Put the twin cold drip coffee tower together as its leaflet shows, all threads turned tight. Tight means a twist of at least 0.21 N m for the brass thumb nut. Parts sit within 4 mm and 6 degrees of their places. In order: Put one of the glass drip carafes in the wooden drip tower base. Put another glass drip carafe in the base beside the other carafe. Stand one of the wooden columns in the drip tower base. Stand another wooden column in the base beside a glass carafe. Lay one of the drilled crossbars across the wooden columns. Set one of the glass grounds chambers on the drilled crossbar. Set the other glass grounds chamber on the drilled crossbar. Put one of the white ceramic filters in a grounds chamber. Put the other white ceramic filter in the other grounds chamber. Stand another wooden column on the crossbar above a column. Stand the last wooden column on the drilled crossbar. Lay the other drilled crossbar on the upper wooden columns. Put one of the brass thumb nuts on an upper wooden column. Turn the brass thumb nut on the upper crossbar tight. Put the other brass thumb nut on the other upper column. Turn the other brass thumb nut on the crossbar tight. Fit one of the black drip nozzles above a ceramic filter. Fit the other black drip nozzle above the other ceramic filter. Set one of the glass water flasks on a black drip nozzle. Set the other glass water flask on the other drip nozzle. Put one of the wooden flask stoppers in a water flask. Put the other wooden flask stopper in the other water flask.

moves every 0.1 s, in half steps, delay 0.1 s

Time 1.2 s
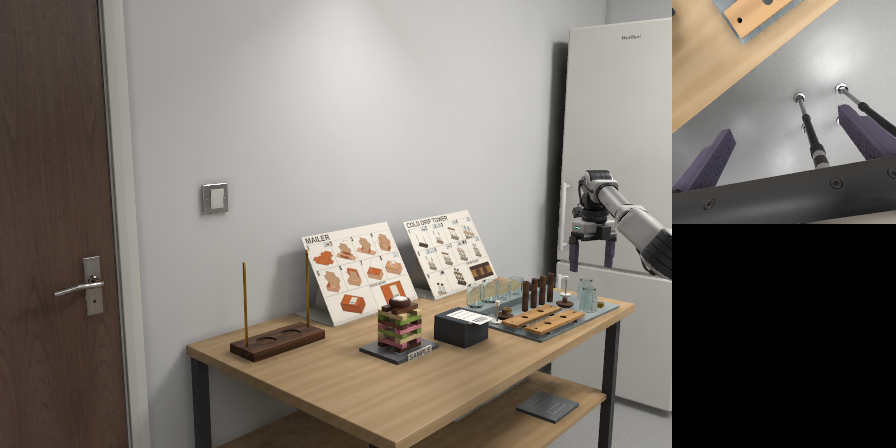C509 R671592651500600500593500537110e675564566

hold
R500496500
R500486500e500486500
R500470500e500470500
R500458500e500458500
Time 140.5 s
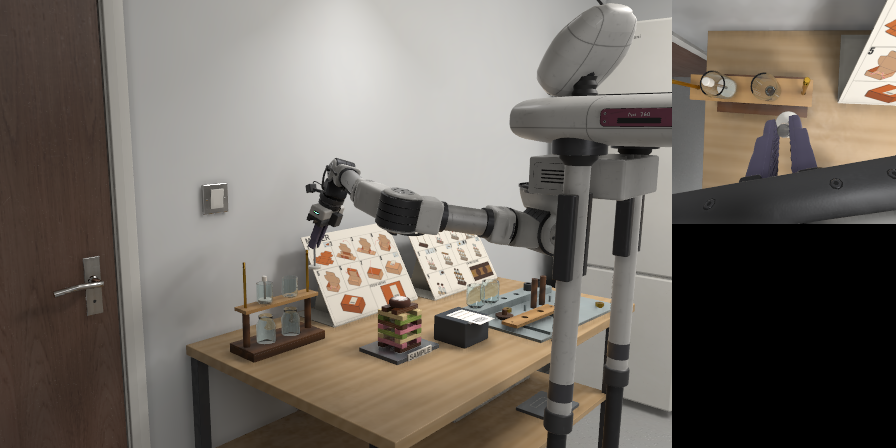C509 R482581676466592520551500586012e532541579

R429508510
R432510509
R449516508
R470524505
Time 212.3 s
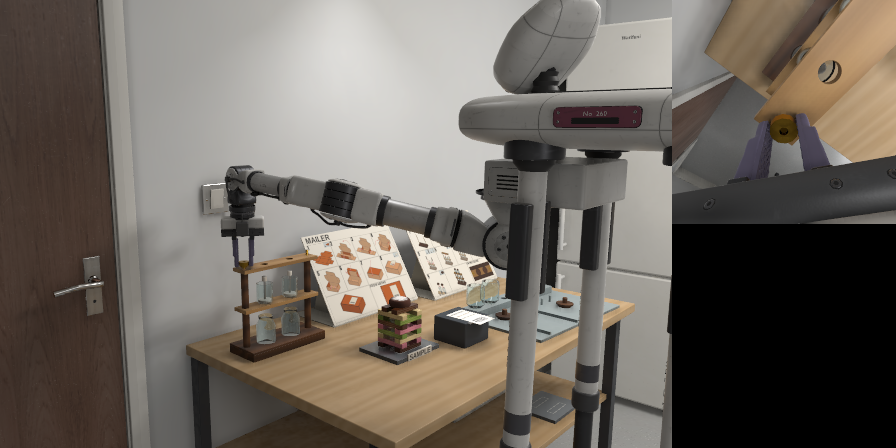C509 R438588650501600501600499501027e502536587

R504500501499614502500
R504500501500614500500
R504500501500616500500
R504500501500616500500
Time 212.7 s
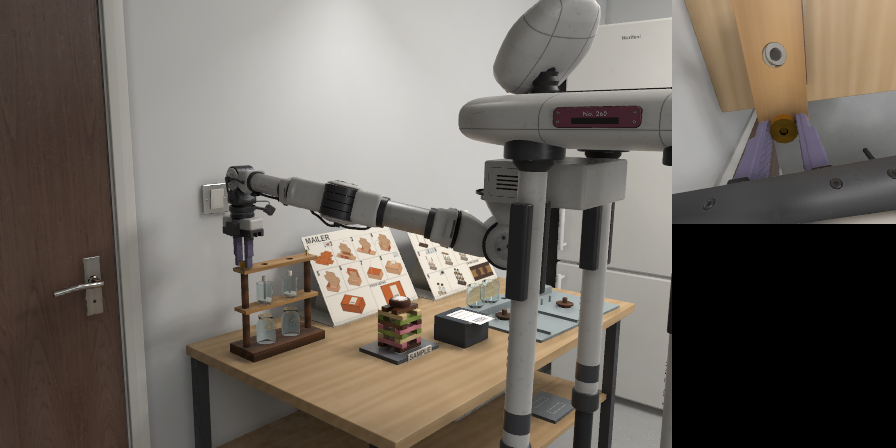C509 R438588650501600501569500428027e502537587

R503500499500614500500
R500500500500614500500
R500500500500614500500
R500500500502614501500
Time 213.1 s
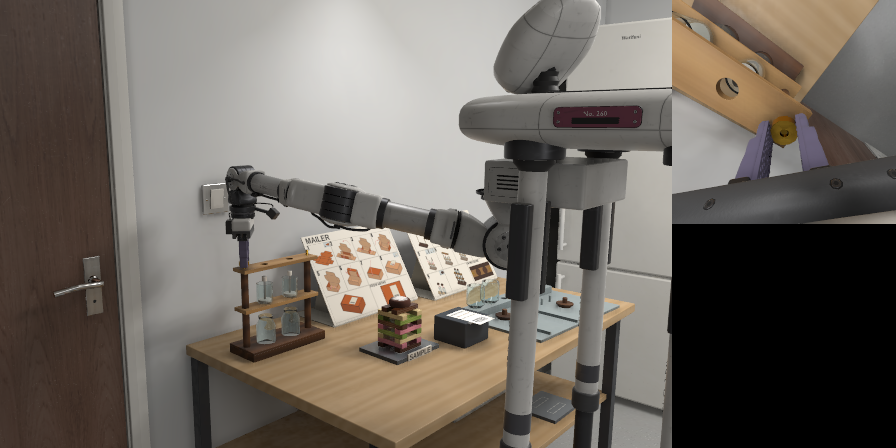C509 R438588650501600501493501400025e502538587

R500500500502612501500
R499500502501612503500
R499500502501614503500
R501500503500614500500
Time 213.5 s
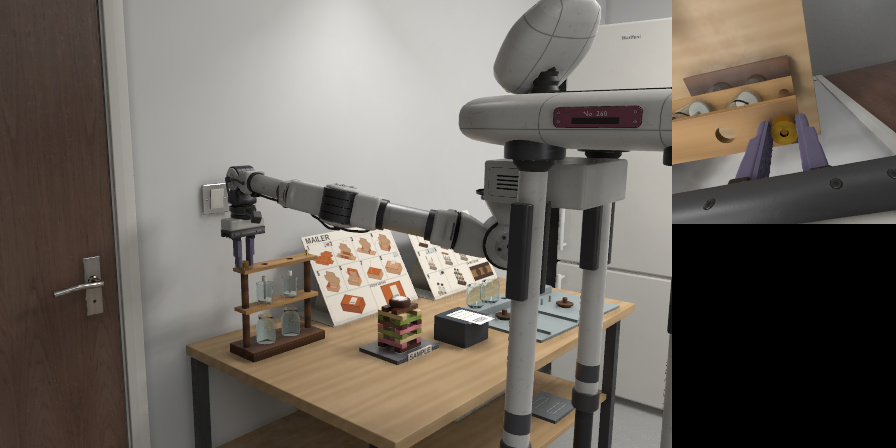C509 R438588650501600501422501437025e501539586

R501500503500612500500
R501500503500614500500
R501500503502614501500
R503500503501614503500
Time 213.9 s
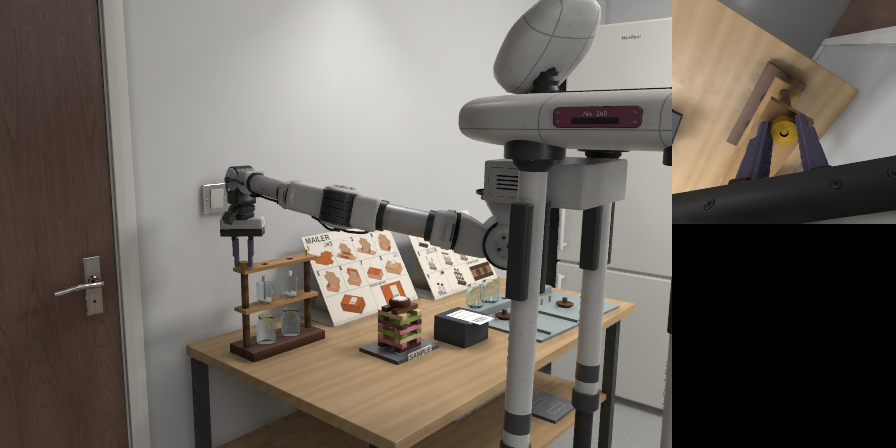C509 R438588650501600501401501514025e501540587

R503500503499614502500
R503500503500614500500
R504500501500612500500
R506500502500614500500
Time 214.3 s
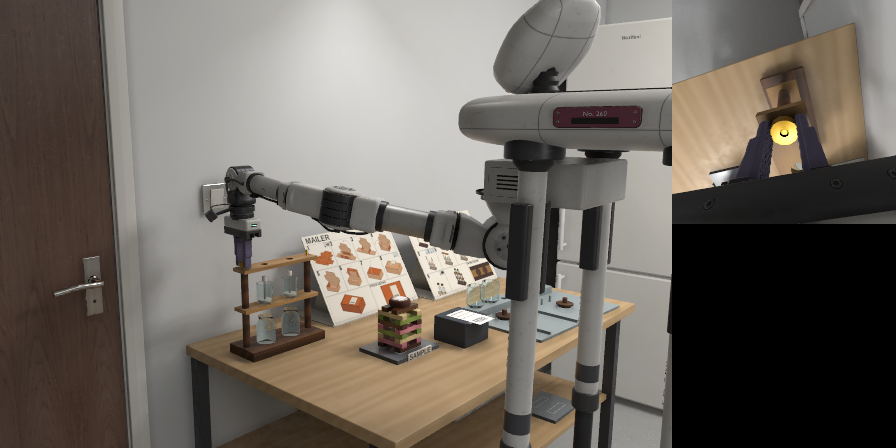C509 R438588650501600501443500582025e501540586

R506500502500614500500
R506500502500614500500
R504500501500614500500
R504500501500606500500
